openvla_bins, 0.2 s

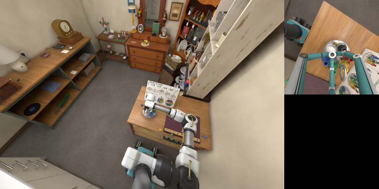R 66 191 1135, -5 52 85, 33 -79 51, 13, tips 0 -16 197, 15 9 199, -4 4 197. Base. Camera 2007, 0 -55 -84

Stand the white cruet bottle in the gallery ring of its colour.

128 122 120 128 128 128 13 128 128 128 128 128 128 128 128 128 128 128 128
